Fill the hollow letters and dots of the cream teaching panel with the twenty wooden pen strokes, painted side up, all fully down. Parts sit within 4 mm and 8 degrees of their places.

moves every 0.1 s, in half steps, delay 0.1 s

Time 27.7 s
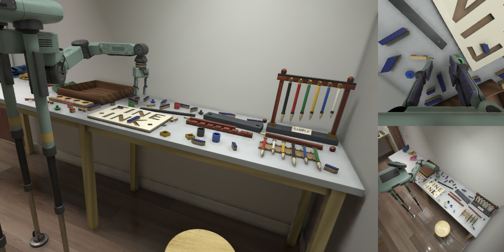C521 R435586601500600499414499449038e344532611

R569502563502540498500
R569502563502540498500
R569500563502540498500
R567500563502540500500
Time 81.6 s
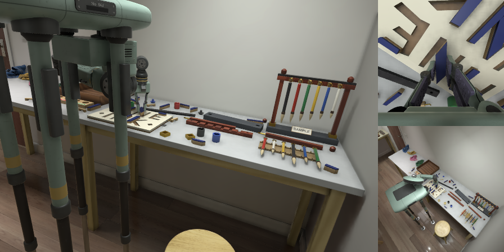C521 R441600562500600500405501469021e355544533

R500506498
R500508498
R500510500
R500508502
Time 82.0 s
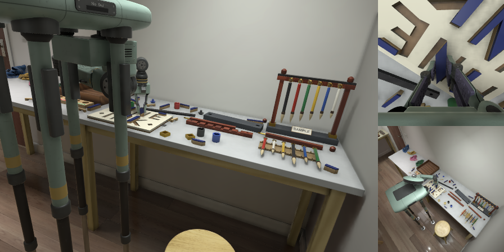C521 R441602561501600500405501469021e355545533

R500506500
hold
hold
hold
R500500500500500500510
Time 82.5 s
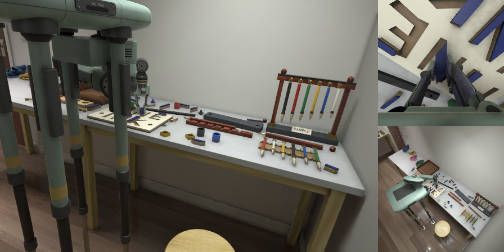C521 R441603561500600500405501469021e355545533

R500500500500500500506
hold
hold
R500494500
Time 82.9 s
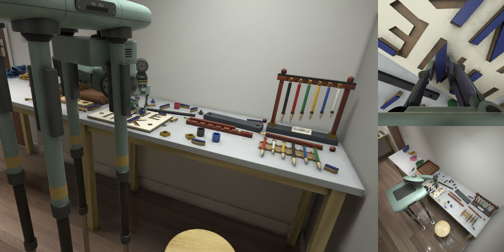C521 R441603561500600500405500469027e355545533

R500482500
R504462501500498500500
R512436500498492500500
R536430501498486500500
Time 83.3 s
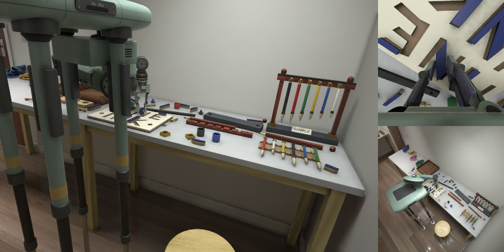C521 R442599561500600500405501469028e356543533

R569442502496482499500
R595466503496480499500
R607484503496480499500
R610496502496480497500
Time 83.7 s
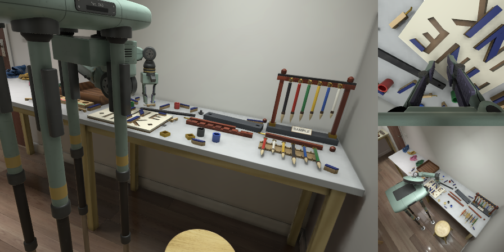C521 R454587562501600498409500458028e366534545

R612500502496478497500
R609500504496478497500
R611500504497478495500
R612500502499480496500
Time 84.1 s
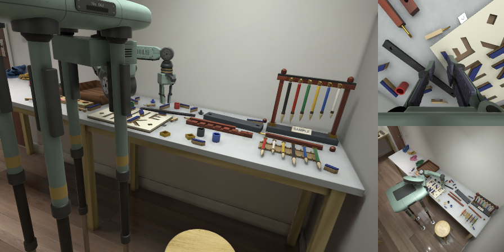C521 R477586563502600496417499444027e386528560

R610500502499480496500
R609500504499478496500
R611502504497478495500
R611502504497480495500
